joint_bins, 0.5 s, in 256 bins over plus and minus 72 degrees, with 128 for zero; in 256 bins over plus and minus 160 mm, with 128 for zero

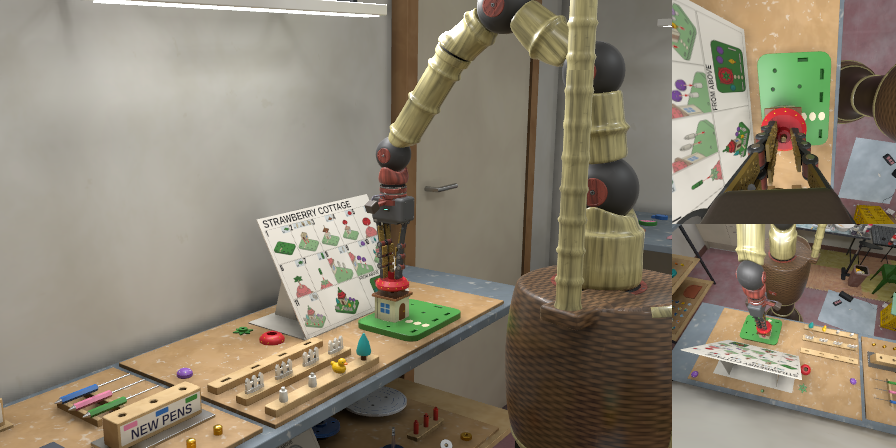R joints -13 8 36 101 0 34 91, 512 111 146, 0 0 -100, -98 -21 0, 20. Torso joints 260. Base. Camera -771 1320 645, 76 -61 -21, -63 -78 -1

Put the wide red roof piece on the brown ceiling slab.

128 130 129 127 128 126 128 28 128 128 128 128
